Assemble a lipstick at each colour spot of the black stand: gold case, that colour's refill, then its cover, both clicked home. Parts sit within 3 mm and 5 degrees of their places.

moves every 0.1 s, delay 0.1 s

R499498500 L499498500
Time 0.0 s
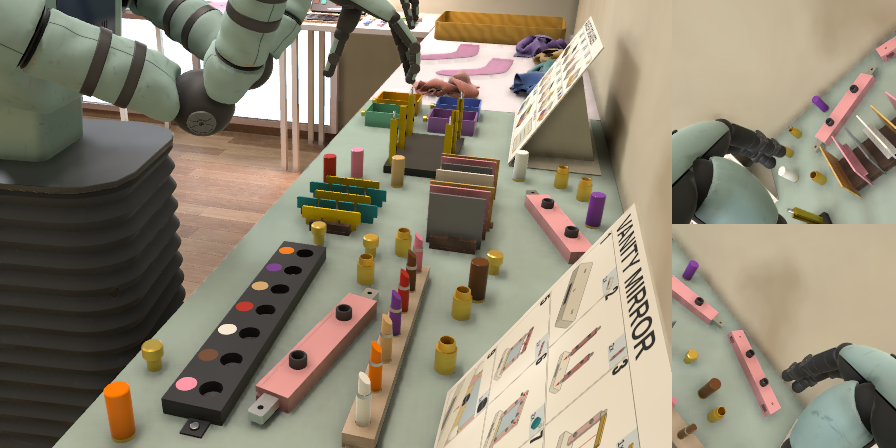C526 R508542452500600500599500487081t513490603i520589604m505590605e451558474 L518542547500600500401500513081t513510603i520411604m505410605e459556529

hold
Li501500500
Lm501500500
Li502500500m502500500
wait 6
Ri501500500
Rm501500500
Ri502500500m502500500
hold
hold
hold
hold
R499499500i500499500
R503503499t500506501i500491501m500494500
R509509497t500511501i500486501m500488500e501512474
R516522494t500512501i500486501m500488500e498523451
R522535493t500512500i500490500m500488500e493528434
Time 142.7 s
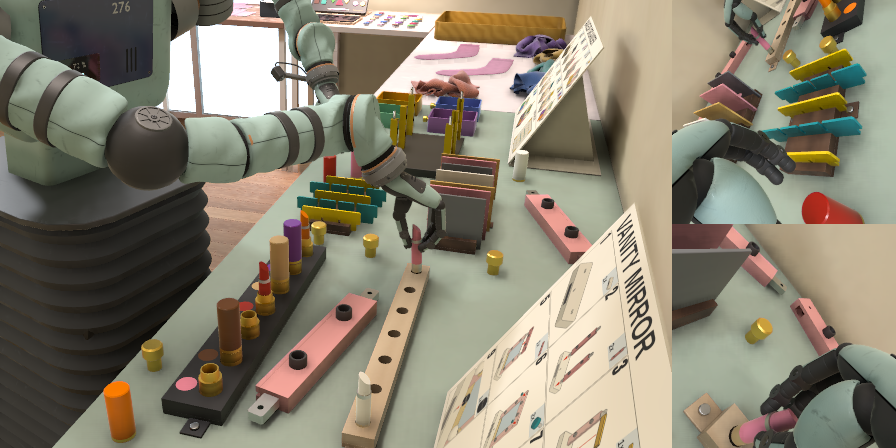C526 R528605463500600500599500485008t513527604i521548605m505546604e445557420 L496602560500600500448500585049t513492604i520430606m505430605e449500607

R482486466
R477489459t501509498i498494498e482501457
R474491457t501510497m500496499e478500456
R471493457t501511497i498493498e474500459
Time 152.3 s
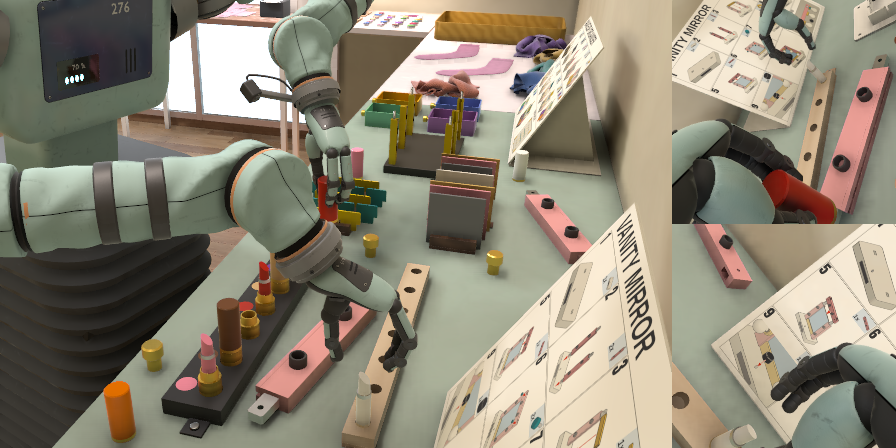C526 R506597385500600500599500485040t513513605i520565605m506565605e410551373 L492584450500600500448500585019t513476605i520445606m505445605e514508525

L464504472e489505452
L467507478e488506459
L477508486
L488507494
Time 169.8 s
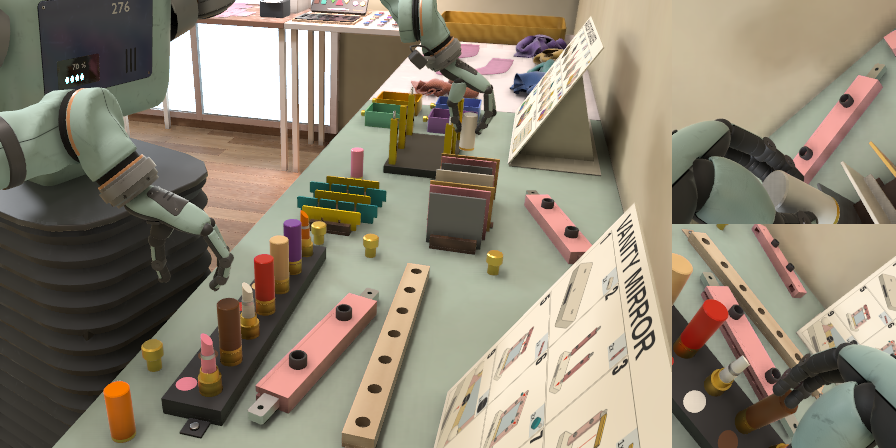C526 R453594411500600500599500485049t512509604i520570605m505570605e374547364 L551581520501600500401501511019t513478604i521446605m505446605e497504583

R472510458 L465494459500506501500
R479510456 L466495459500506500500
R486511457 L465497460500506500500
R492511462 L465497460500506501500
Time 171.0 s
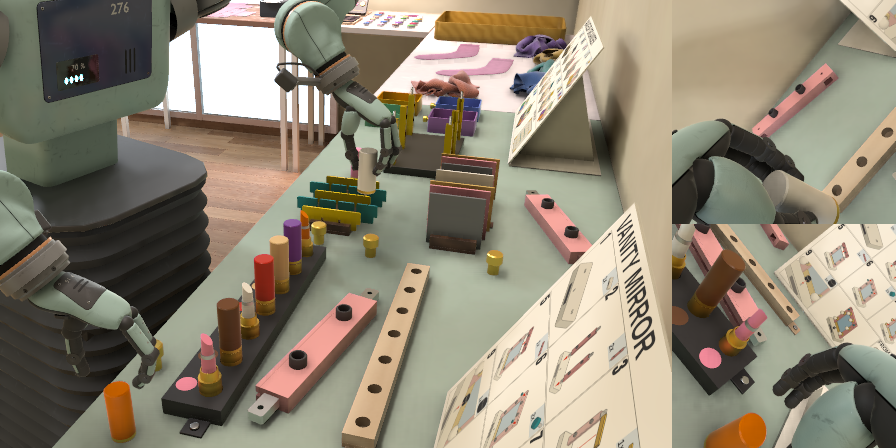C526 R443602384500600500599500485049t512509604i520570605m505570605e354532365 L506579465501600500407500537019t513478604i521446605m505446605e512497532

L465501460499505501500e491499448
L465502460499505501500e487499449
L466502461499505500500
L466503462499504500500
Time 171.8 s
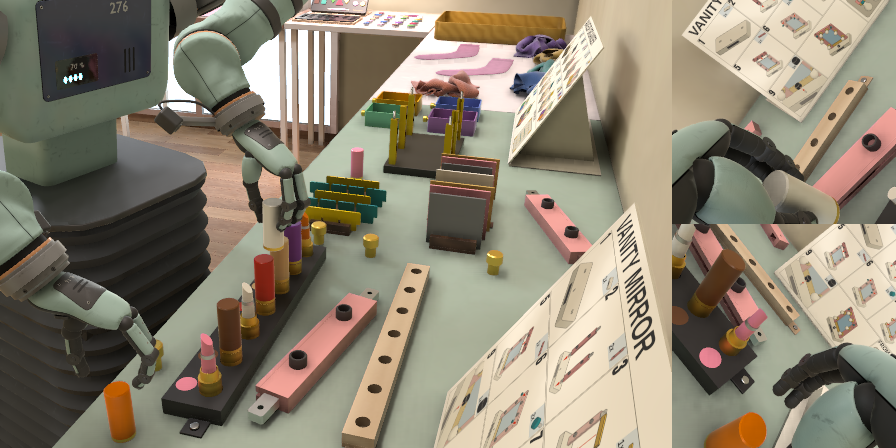C526 R443602383500600500599500485049t512509604i520570605m505570605e354532366 L476584429501600500413500548019t513478604i521446605m505446605e496501489

L483510481499502501500
L492508491
L497505498
hold
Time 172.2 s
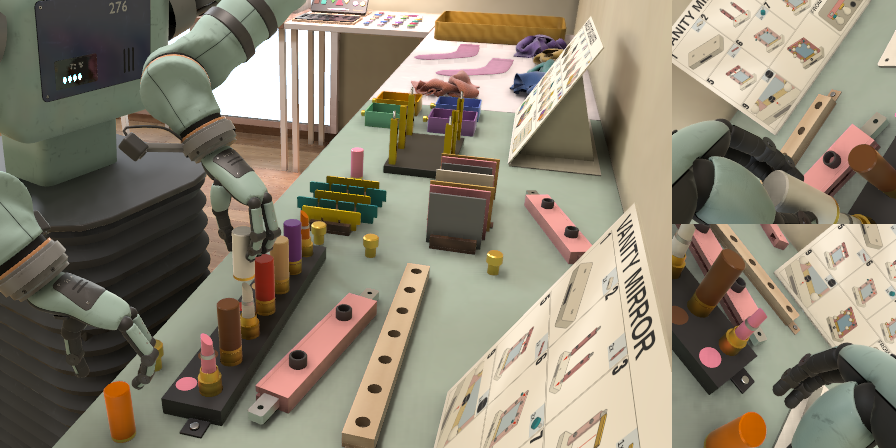C526 R443602384500600500599500485049t512509604i520570605m505570605e354532365 L471588423500600500413500550019t513478604i521446605m505446605e493506484

hold
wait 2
L501498502
R501498503 L502499503
hold
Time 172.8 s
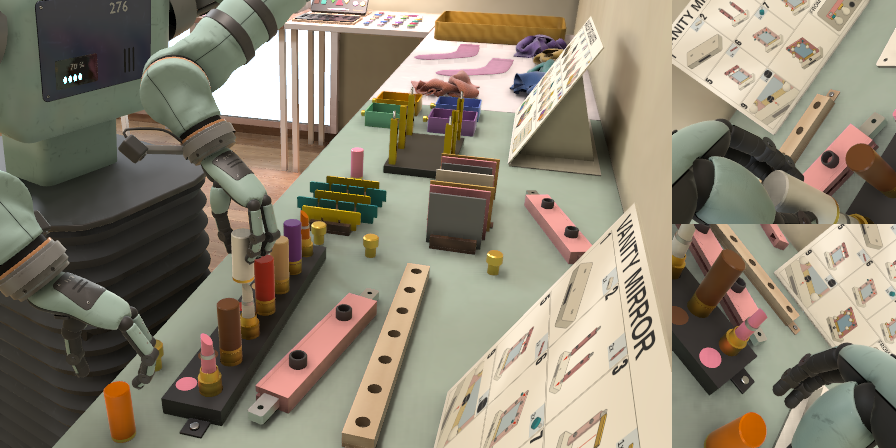C526 R443602384500600500599500485049t512509604i520570605m505570605e354532365 L472588423500600500413500550019t513478604i521446605m505446605e493506484

hold
L500498502
Lt502490498i498507498m500505498
Rt500502500i500498500m500499500
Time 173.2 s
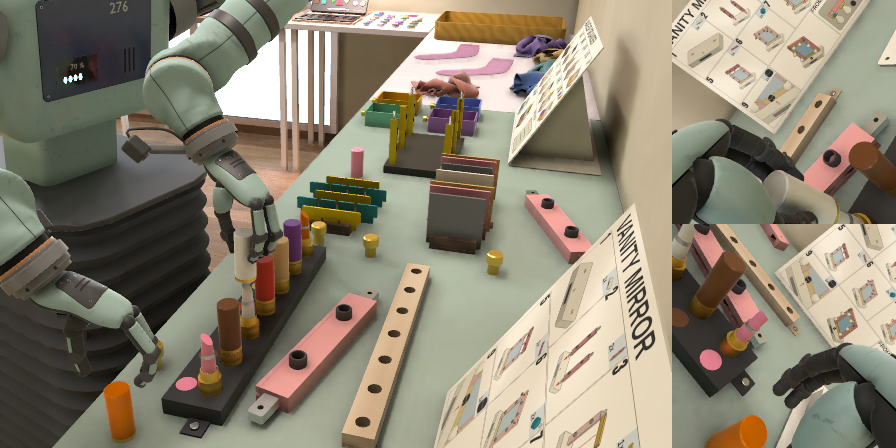C526 R443602384500600500599500485049t512509604i520570605m505570605e354532365 L472588423500600500413500550019t513478604i521446605m505446605e493506484

R499504501t500506500i500495500m500495500 L500500502
R499512501i500495500 L501502502
R499519502t500505500i500495500m500495500 L500507502
R499523501t500504500i500495500m500495500 L500513502
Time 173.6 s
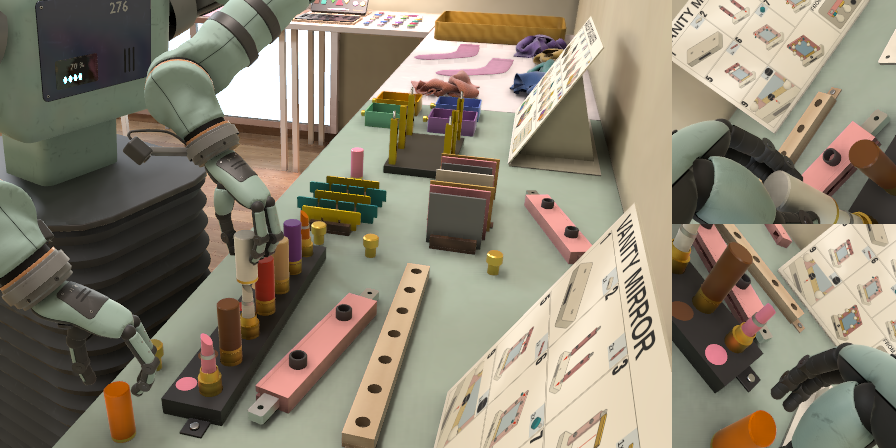C526 R443608384500600500599500485039t512514604i520565605m505566605e354536366 L472590424500600500413500550019t514478604i520446605m506447605e493507484

R500518501t500504500i500496500m500495500 L500518501
R500510501t500504500i500495500m500495500 L500521501
R499504501t500504500i500496500m500495500 L500518502
Rt500504500i500496500m500495500 L499513502t500489497i499506498m500504498
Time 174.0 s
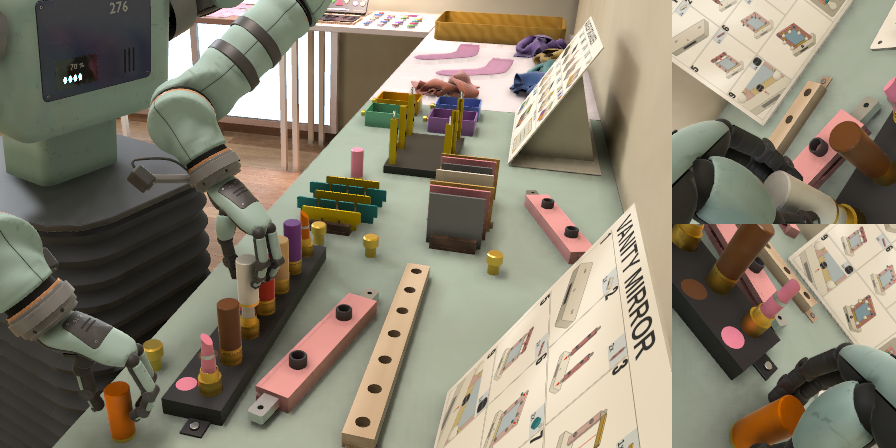C526 R443614384500600500599500485029t513518605i520559605m505559605e355541366 L472599424500600500413500550019t515478605i520446605m506447605e493514482

Rt500504500i500496500m500495500 L499509502
R500498502t500504500i500496500m500495500 L500506501
Rt500505500i500496500m500495500 L500503501
Rt500499500i500496500m500499500
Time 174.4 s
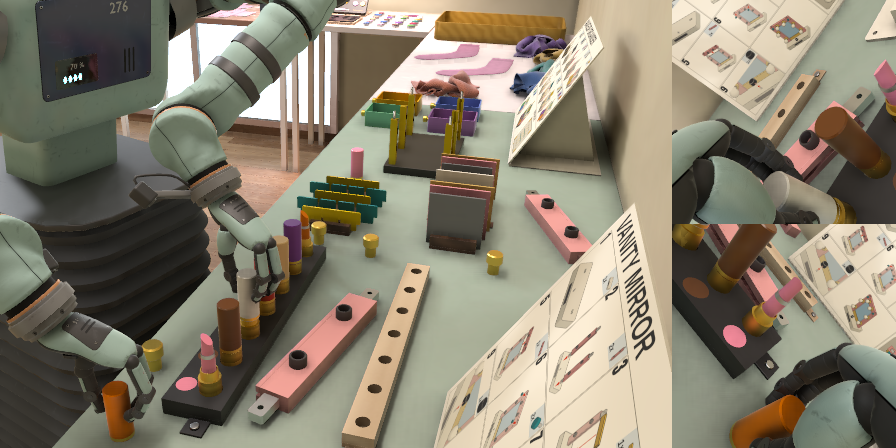C526 R443614384500600500599500485021t513521605i521555605m505554606e355541366 L472603424500600500413500550019t514478604i520446605m506447604e493516481

Rt500504499i499499500m500498499
Rt501509498i499498499m500497498
Rt501513497i499497499m500495498
hold
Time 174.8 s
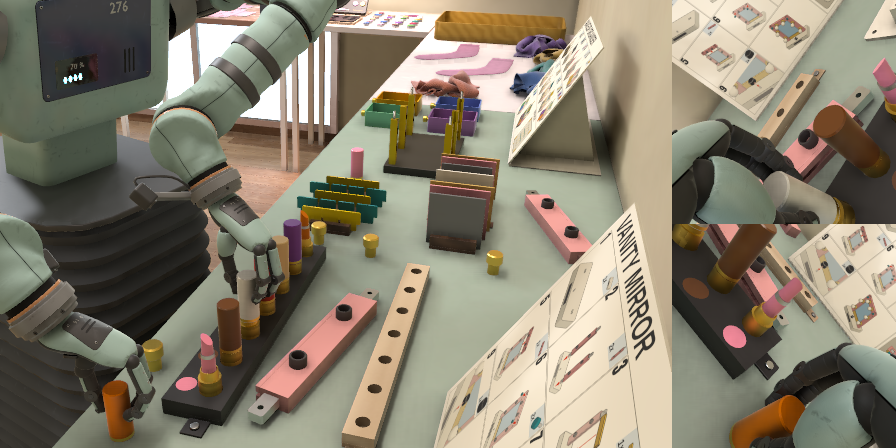C526 R443614384500600500599500485020t513522605i520555605m505554605e355541366 L472603424500600500413500550019t514478604i520446605m506447604e493516481

Ri499494499m500494498 Lt499489498
hold
Lt499490498i499505499m500503499
L499500501t500495499i500502500m500502500
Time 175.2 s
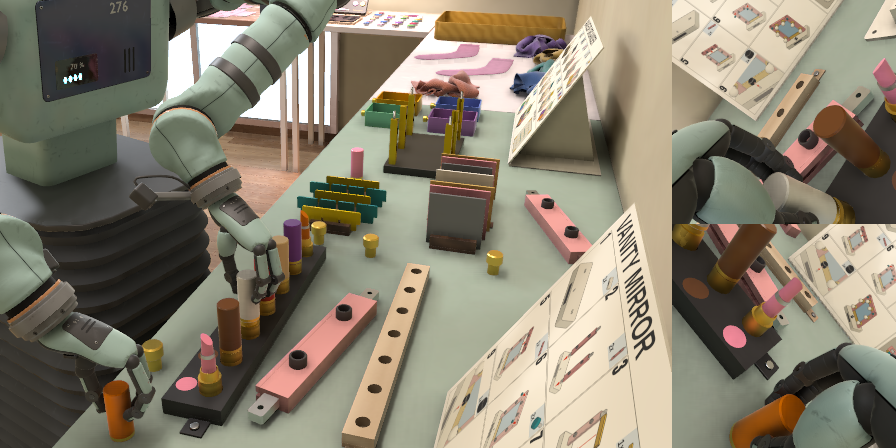C526 R443614384500600500599500485019t513523604i520555606m506554605e355541366 L472603424500600500413500550020t513478605i520446605m506446605e493516481

L499502501t501500500i500499500m500500499
Lt501501500m500499500
Lt501502500i500498500m500498500
L500496502t500502500i500498500m500498500
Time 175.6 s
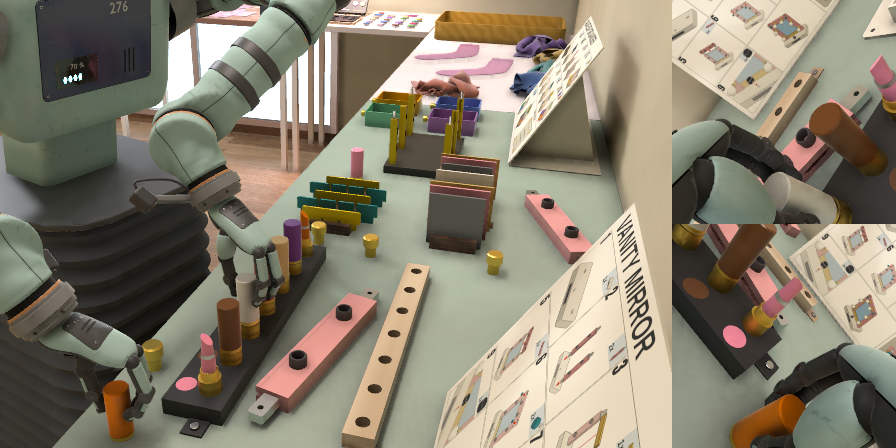C526 R443614384500600500599500485019t513523605i520555606m506554605e355541366 L472604424500600500413500550023t514480605i520444605m506445605e493517481

L500491502t500504500i500496500m500496500
L499485501t500503500i500496500m500496500
L499480501m500496501
L499481501t499500500i500498500
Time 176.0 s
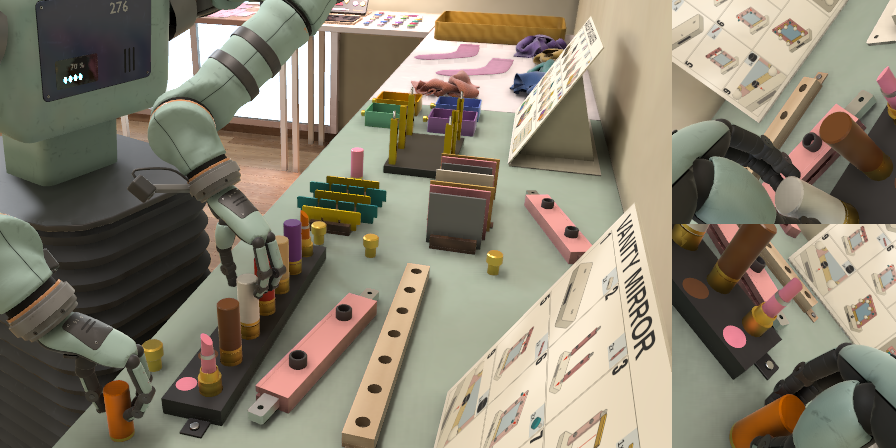C526 R443614384500600500599500485019t513523605i520555606m506554605e355541366 L472598424500600500413500550030t514483605i520440605m506440605e493513482

L499485501
L499491500
hold
L500498501
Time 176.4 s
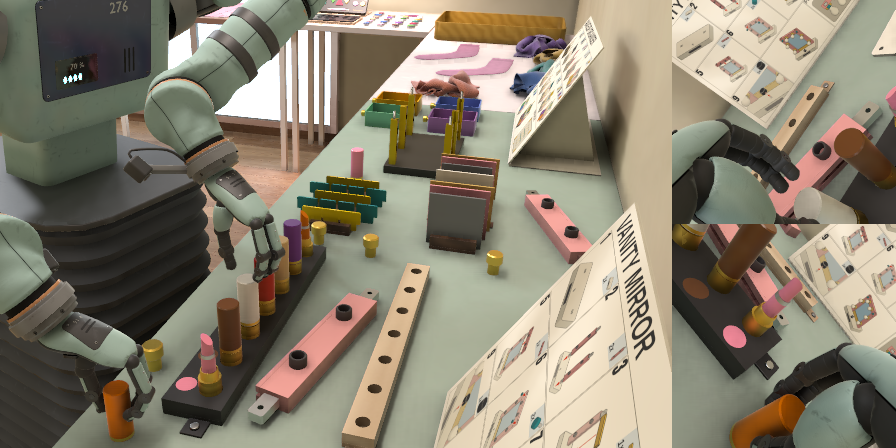C526 R443614384500600500599500485019t513523605i520555606m506554605e355541366 L472594423500600500413500550031t513483605i520439605m506439606e493510483

hold
Lt500497500i500501500m499502500
Lt500493500i500505500m499506500
L499500501
Lt500494500i500505500m500506500
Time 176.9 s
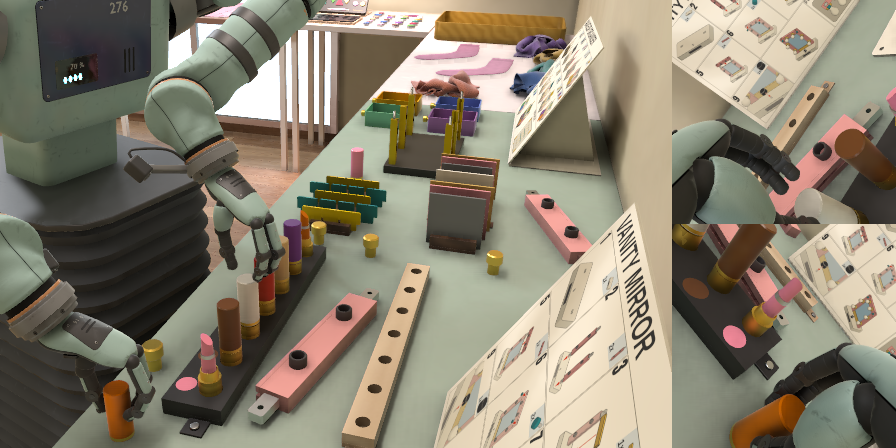C526 R443614384500600500599500485019t513523605i520555606m506554605e355541366 L472594423500600500413500550024t513479605i520441605m505443606e493510483

L500500501t500495500i500505500m500506500
Lt500495500i500505500m500506500
L500500502t500494500i500506500m500506500
Li500506500
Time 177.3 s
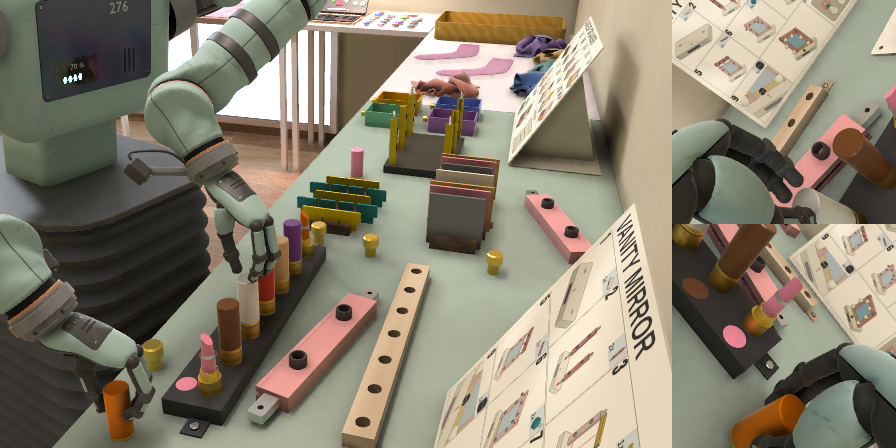C526 R443614384500600500599500485019t513523605i520555606m506554605e355541366 L472595423500600500413500550011t513473605i520447606m505450606e493511483

L499500501t500496499i500502500m500503499
L499500501t500499500i500502500m500500499
L500501501
L500503502
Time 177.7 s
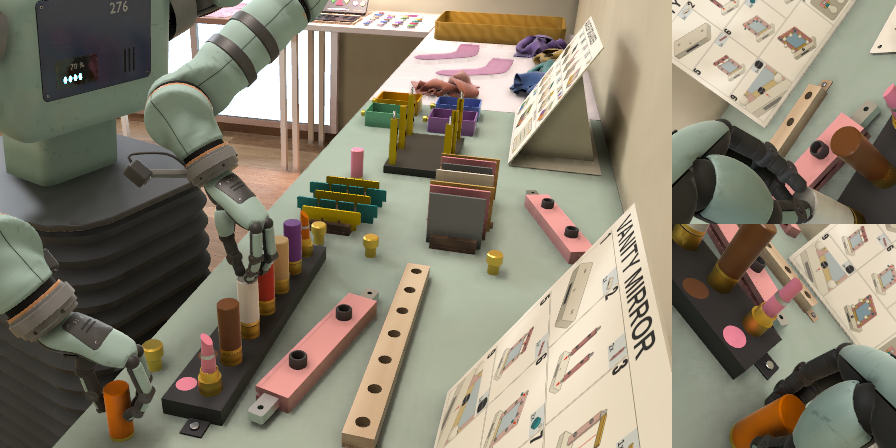C526 R443614384500600500599500485019t513523605i520555606m506554605e355541366 L472596423500600500413500550004t513469605i520452606m505453605e493511482

L500507502t499500500i500501500
R500499501 L500509502
L500511502
L500511502501500500500
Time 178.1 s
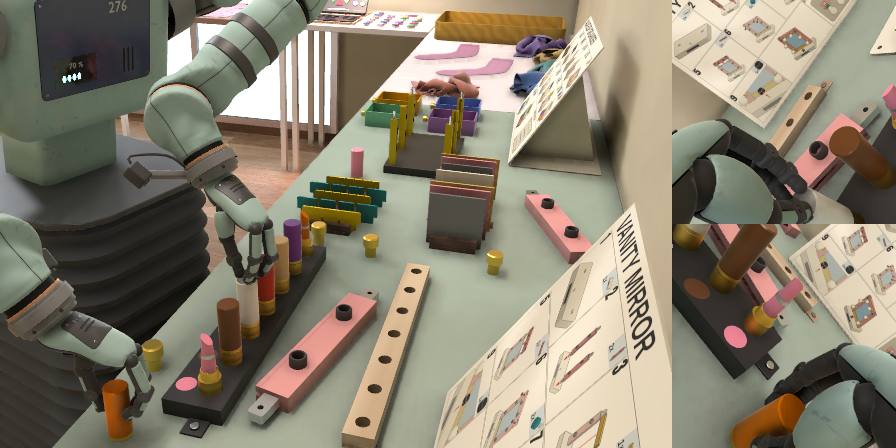C526 R442614384500600500599500485019t513523605i520555606m506554605e355541366 L472596423500600499413501550004t513469605i520452606m505452605e493512482

Lt499499499
hold
hold
L502499504t499500500i500498500m500499501
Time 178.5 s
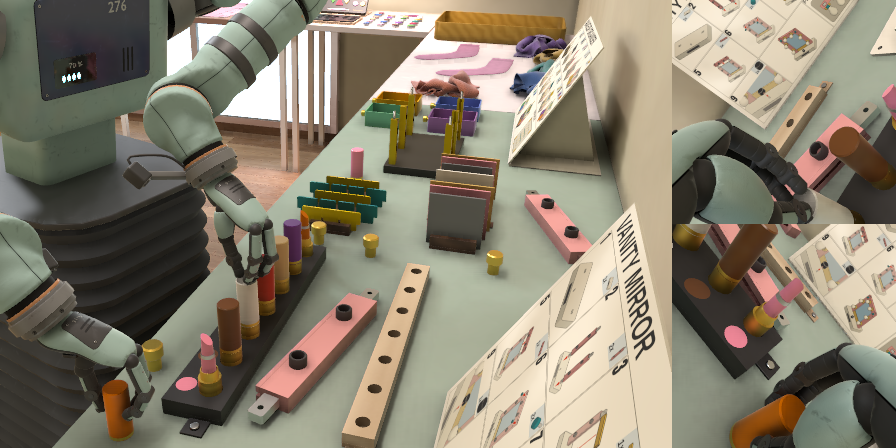C526 R442614384500600500599500485019t513523605i520555606m506554605e355541366 L472596423500600499413501550005t513470604i520453605m505452605e493512482

R500497501 L507489506t499506500i501492500m500493501
R500490504 L520486514500498500500t500513500i500486499m500487500
R501482511 L531490525500496500500t500517500i500483500m500485500
R503476526 L536495532500495500500t501517500i500483500m500484500
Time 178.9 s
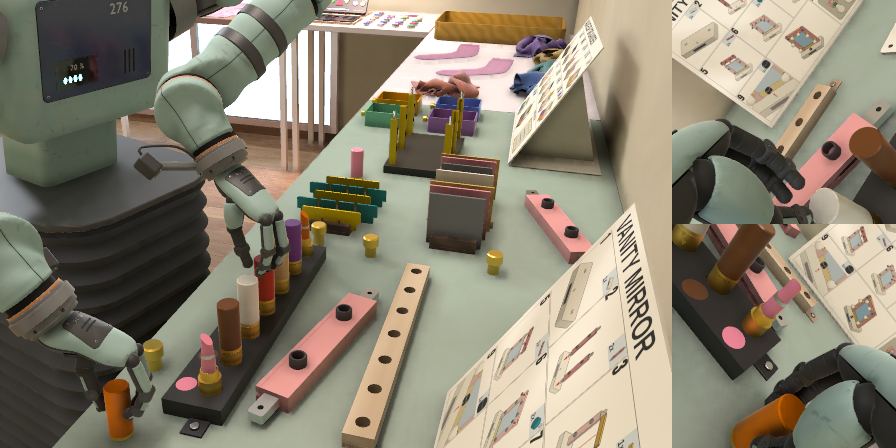C526 R443612385500600500599500485019t513523605i520555606m506554605e355539366 L478593427500600499412500548022t512477604i520443605m505443605e499508489

R506473539 L538497536500494500500i500489500m500489500
R509475546 L538498538501493500500
R510478546 L535500537501493500500
R508485535 L525500528500495500500t500501500
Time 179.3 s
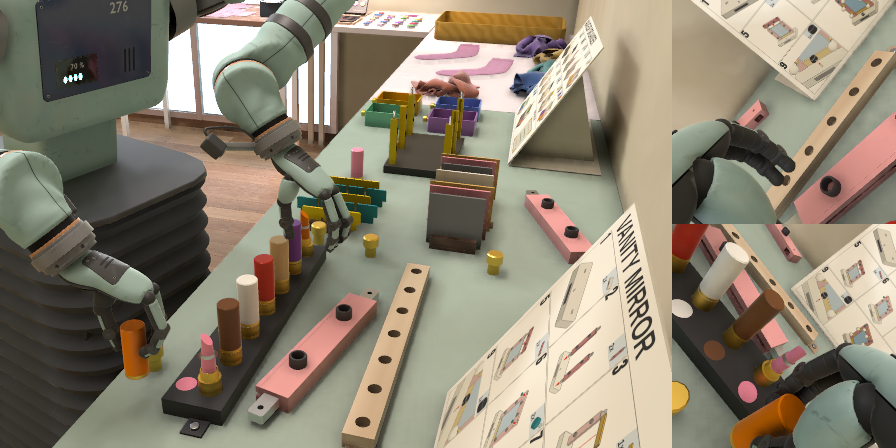C526 R446601402500600500599500485019t513523605i520555606m506554605e363545365 L495592443500600500408500540049t513491604i520430605m505430605e508506506

R506491523 L514500519500496499500
R505494518500499500500e513530507 L509499515501497499500
R507494520500498499500e507567525 L509499514501497500500
R507493519e504600554 L510499514500497500500
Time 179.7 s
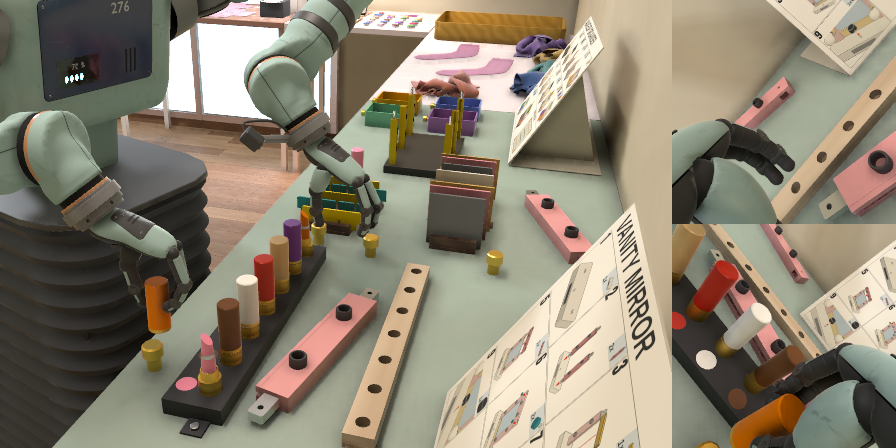C526 R449597412500600500599500486019t513523605i520555606m506554605e369562370 L501593451500600500406500535050t513492604i520429605m505430605e511505513

R505493516e509608583 L510499514500497500500
R504494515499502500500e522594606 L510500517500497500500
R505494519499502501500e536570624 L512500521500496500500
R507493524t499511497i500495498m499495499e539538608 L513500523500495500500
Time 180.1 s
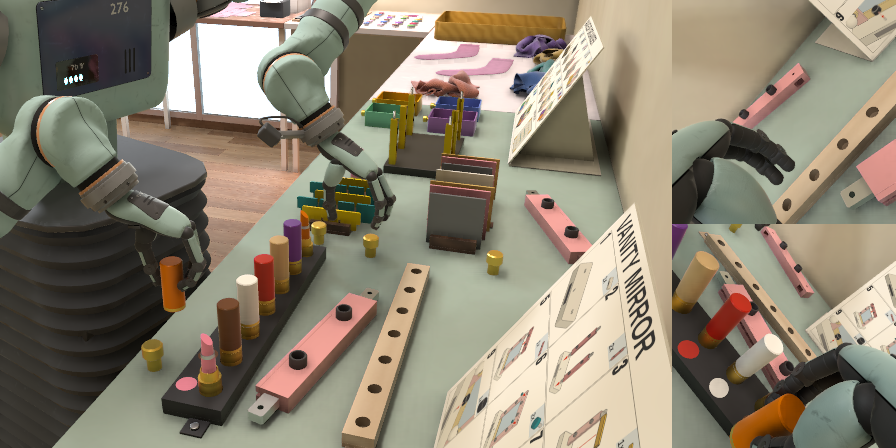C526 R451595419501600501599499486019t513523605i520555606m506554605e377602413 L506593458500600500405500530050t513492604i520429605m505430605e513505520

R509492526e530512560 L513500524500495500500
R513490530e525500517 L514501528500494500500
R518488539e530495499 L518501538500492499500
R521487545e536492500 L519501546501491499500
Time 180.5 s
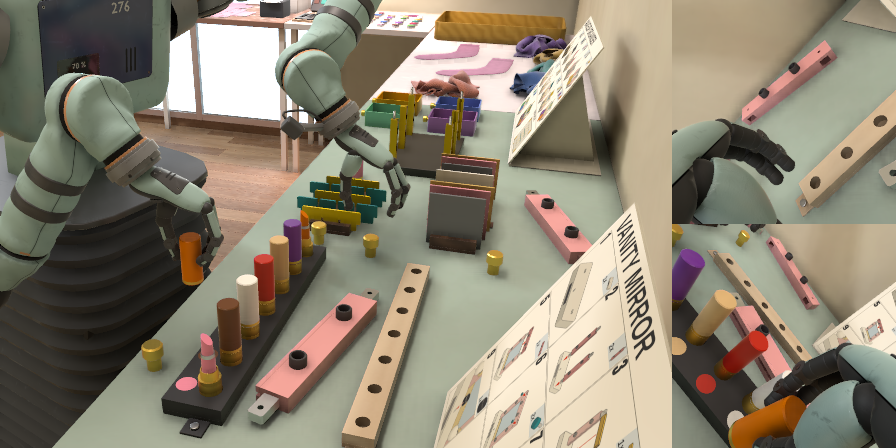C526 R456591432500600500599500485019t511523604i521554605m505554606e390604428 L513594470500600499402500521050t513492604i520429605m505430605e514505532

R524487547t502510498e538491512 L518502550501490500500
R526488547e538489512 L515502552500489500500
R527489547e540484503 L512502552500489500500e493508551
R529490545e543479493 L509502552501490500500
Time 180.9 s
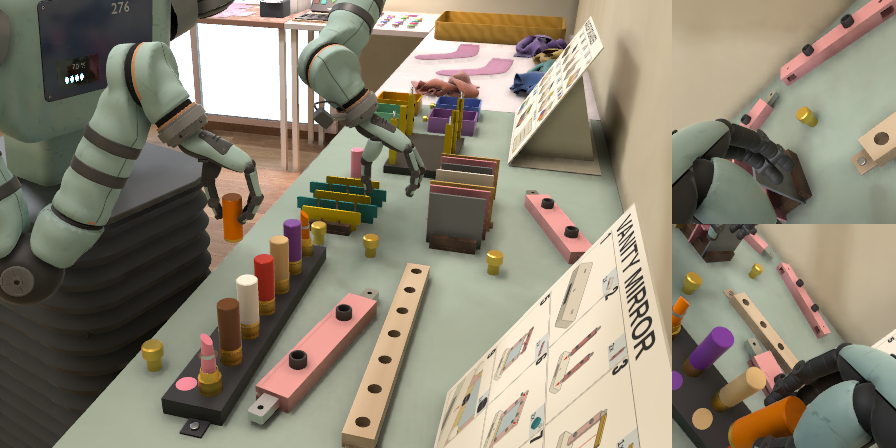C526 R468587453500600499599500485019t512523605i521554605m505554606e407599433 L520595493500600499400500506050t513492604i520429605m505430605e512506554

R531492542e546473485 L506502552501490500500
R530496538e546467478 L503503552501490500500e480509550
R529501534e543462474 L500503552501490500500
R523505525e533466478 L498502553500491499500
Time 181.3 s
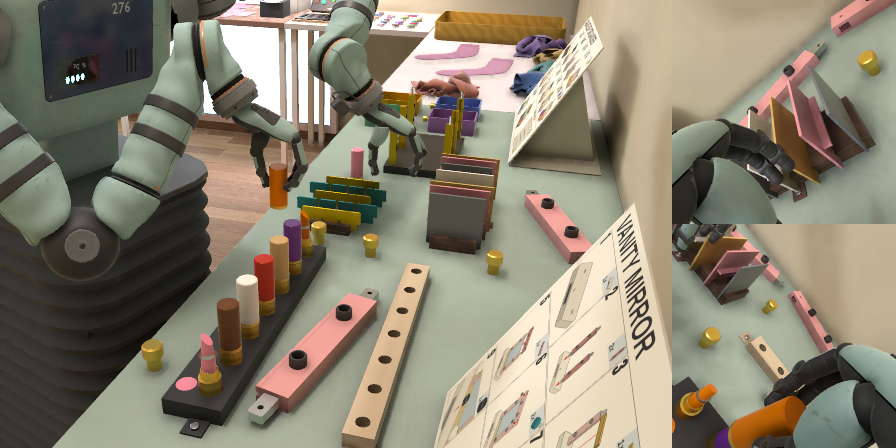C526 R481585471500600499599500485019t512523605i521554605m505554606e427585427 L523597516499600500400499491050t513492604i520429605m505430605e503509577

R513508513e518478483 L495502552500491499500
R505507504e506490488 L491503552501491500500
L489502551501492500500
Rt502511497m500494497 L486503551500493500500
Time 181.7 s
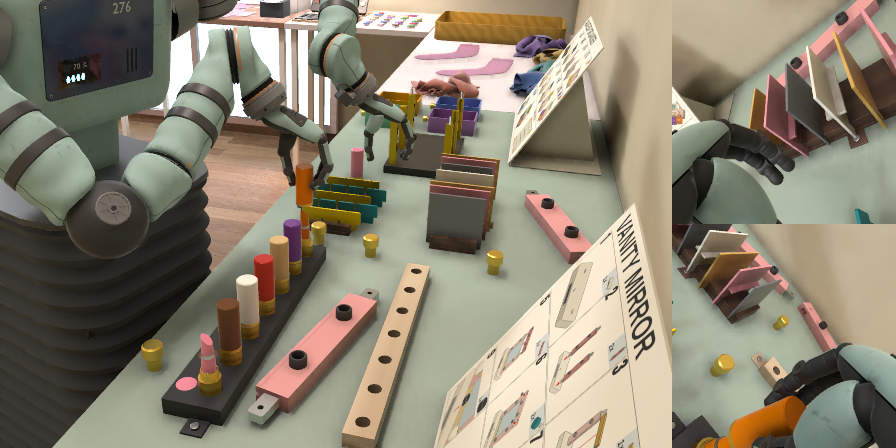C526 R487588477500600499599500485019t512523605i521554605m505554606e431579423 L520599540500600500403500477050t513492604i520429605m505430605e486508594

L484504551500493500500
L483503547501493500500
L482503542501495500500
L484504533500497500500
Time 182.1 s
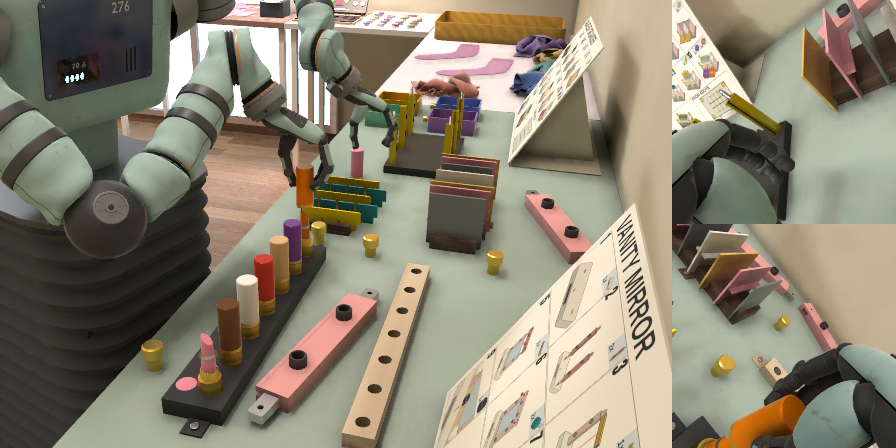C526 R487588477500600500599500485019t513523605i521554605m505554605e431579423 L513601561500600500405500468050t513492604i520429605m505430605e467506604

L489503520500498500500e487493502
L493501510
R499499500 L497500504
hold
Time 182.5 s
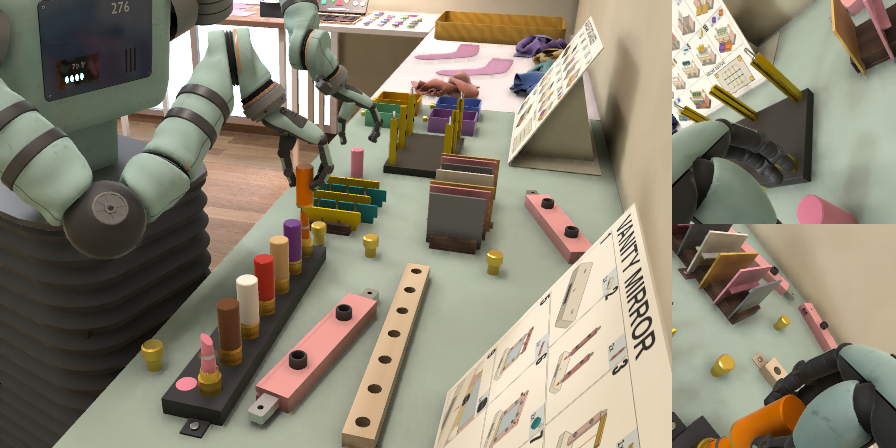C526 R487588477500600500599500485019t513523605i521554605m505554605e431579423 L509602569500600500406500465050t513492604i520429605m505430605e462503605

hold
hold
hold
L499498499
R498498499 L498498498
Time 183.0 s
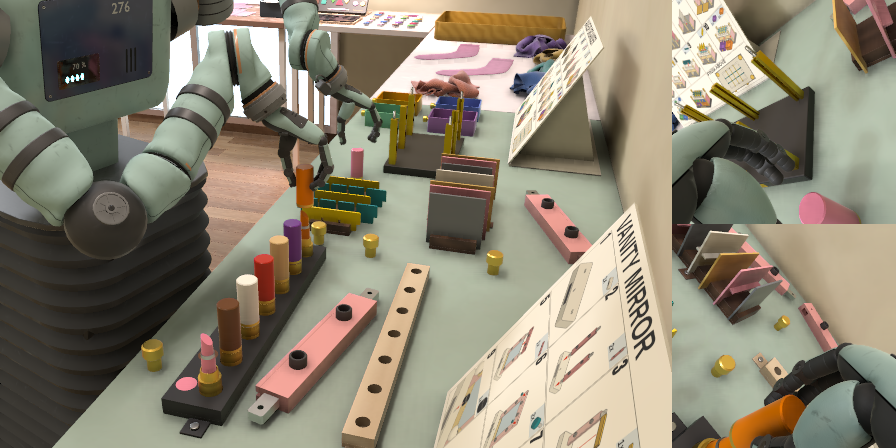C526 R487588477500600500599500485019t513523605i521554605m505554605e431579423 L509602569500600500406500465050t513492604i520429605m505430605e462503605

R497498498 L498498498
hold
hold
hold
R499501500e502496496 L499506502t500495500i500506500m500505500
